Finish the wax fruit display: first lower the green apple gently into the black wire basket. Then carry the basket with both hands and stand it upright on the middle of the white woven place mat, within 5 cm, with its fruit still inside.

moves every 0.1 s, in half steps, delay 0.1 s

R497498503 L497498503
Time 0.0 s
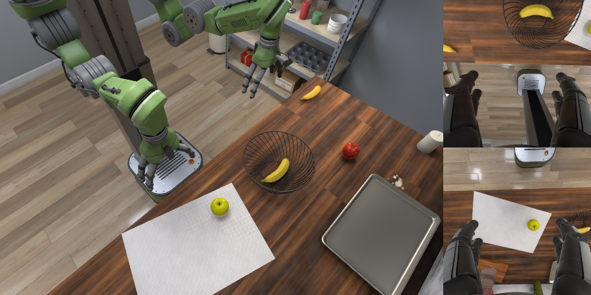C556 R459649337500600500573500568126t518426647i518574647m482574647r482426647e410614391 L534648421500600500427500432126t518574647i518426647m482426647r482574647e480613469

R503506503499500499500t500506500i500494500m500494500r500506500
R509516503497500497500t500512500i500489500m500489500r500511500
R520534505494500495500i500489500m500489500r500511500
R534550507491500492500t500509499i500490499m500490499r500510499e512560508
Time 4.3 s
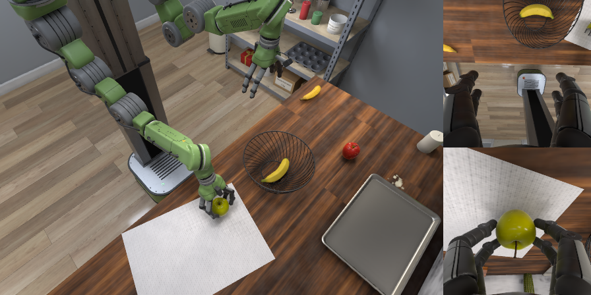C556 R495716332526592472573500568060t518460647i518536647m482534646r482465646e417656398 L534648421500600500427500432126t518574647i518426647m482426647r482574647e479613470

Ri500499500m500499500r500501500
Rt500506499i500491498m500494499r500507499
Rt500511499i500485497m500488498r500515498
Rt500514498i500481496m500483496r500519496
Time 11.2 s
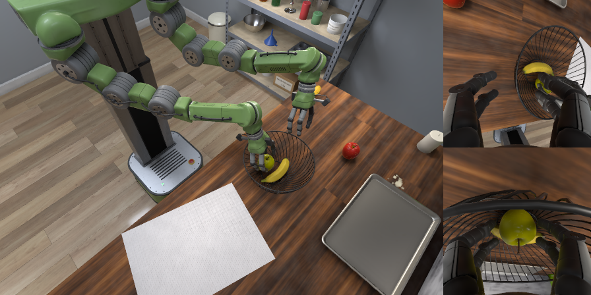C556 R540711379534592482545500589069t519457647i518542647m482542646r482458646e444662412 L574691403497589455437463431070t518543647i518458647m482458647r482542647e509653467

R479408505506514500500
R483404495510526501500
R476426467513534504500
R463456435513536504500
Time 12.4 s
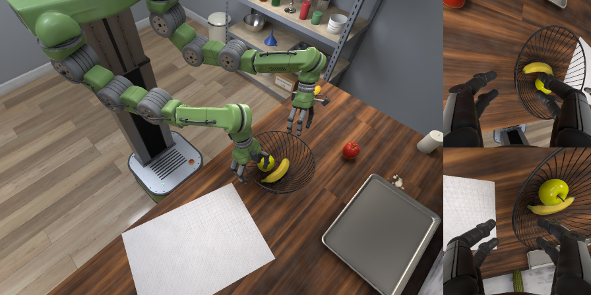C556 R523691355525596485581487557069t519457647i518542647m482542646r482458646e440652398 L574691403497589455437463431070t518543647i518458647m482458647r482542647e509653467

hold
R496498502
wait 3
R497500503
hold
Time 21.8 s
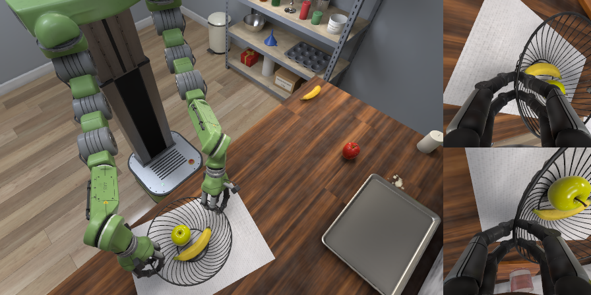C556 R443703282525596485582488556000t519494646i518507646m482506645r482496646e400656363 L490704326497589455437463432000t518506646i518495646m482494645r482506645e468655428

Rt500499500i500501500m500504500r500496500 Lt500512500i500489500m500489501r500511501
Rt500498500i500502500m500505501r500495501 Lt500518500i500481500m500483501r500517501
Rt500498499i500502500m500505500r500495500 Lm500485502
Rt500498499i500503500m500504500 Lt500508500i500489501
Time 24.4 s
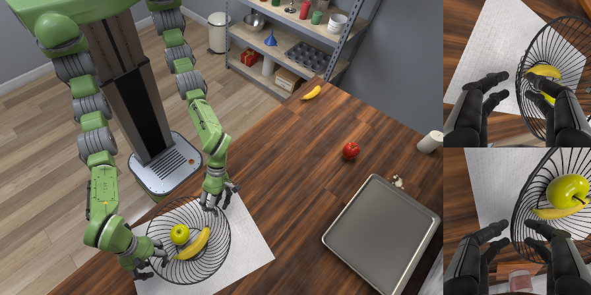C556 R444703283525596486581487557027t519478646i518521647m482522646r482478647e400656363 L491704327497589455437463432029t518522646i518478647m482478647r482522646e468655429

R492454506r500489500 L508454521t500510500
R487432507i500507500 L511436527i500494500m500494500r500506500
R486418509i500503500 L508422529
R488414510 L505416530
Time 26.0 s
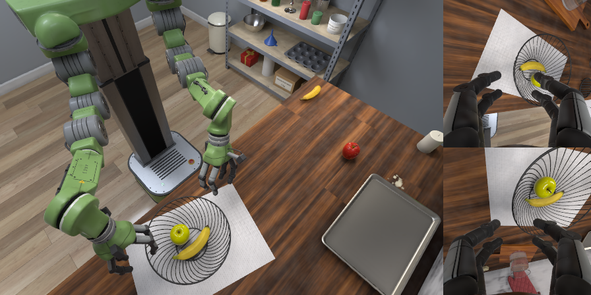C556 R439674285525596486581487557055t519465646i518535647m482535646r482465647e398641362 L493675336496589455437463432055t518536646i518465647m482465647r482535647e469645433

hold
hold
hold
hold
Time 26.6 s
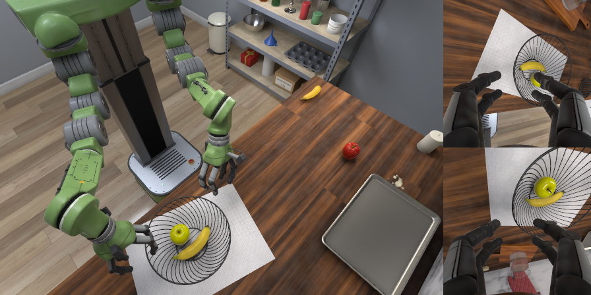C556 R439674285525596486581487557055t519465646i518535647m482535646r482465647e398641362 L493675336497589455437463432055t518536646i518465647m482465647r482535647e469645433

done
